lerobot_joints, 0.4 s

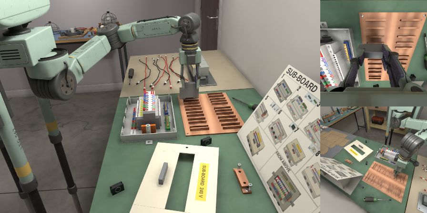R joints -69 101 80 96 -102 -98 61, 711 173 107, 0 0 -100, 100 0 0, 43. Torso joints 617. Base. Camera 587 -812 527, -1 88 -47, 100 -3 -6
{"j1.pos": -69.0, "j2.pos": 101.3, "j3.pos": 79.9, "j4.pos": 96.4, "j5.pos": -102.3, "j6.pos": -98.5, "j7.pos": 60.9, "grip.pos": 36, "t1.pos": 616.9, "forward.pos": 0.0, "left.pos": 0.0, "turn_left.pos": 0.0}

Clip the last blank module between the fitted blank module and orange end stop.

{"j1.pos": -71.6, "j2.pos": 105.5, "j3.pos": 73.2, "j4.pos": 110.8, "j5.pos": -110.7, "j6.pos": -99.5, "j7.pos": 47.0, "grip.pos": 28, "t1.pos": 615.9, "forward.pos": 0.0, "left.pos": 0.0, "turn_left.pos": 0.0}
